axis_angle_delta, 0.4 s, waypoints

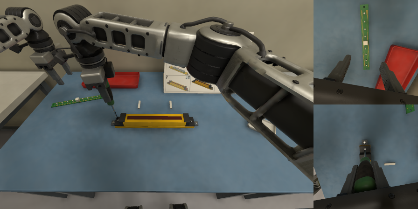R 423 153 177, 0 -1 -100, 99 14 0, 29. L 571 379 152, 0 0 -100, 100 -5 0, 63. Base. Head -2 49. Camera 118 -3 466, 66 -3 -75, -4 -100 0

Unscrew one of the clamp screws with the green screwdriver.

right position: 0.0 0.0 -0.2; rotation: 0.23 0.62 0.75 0.1; gripper: 1.9
base: 0.0 0.0 0.0
